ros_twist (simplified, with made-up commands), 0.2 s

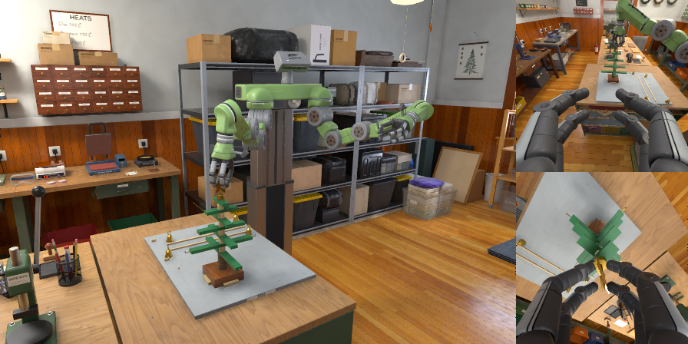R 521 -627 388, -4 -12 -99, 68 -73 7, 13, tips 19 -14 146, 18 14 147, -18 14 146, -18 -14 146. L 632 98 517, 2 -92 -39, -100 -3 0, 38, tips 18 27 147, 18 -27 147, -18 -27 147, -18 27 147. Base. Camera 1635 -1133 749, -83 49 -25, 51 86 0

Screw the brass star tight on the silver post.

right_twist: {linear: {x: 0.000, y: 0.000, z: 0.000}, angular: {x: 0.00, y: 0.00, z: 0.00}}
right_gripper: {position: 0.020}
right_thumb: {thumb_x: 0.000, thumb_y: -0.026, thumb_z: 0.000}
right_index: {index_x: 0.000, index_y: 0.020, index_z: 0.000}
right_middle: {middle_x: 0.000, middle_y: 0.026, middle_z: 0.005}
right_ring: {ring_x: 0.000, ring_y: -0.020, ring_z: -0.005}
left_twist: {linear: {x: 0.000, y: 0.000, z: 0.000}, angular: {x: 0.00, y: 0.00, z: 0.00}}
left_gripper: {position: 0.038}
left_thumb: {thumb_x: 0.000, thumb_y: 0.000, thumb_z: 0.000}
left_index: {index_x: 0.000, index_y: 0.000, index_z: 0.000}
left_middle: {middle_x: 0.000, middle_y: 0.000, middle_z: 0.000}
left_ring: {ring_x: 0.000, ring_y: 0.000, ring_z: 0.000}
cmd_vel: {linear: {x: 0.000, y: 0.000}, angular: {z: 0.00}}
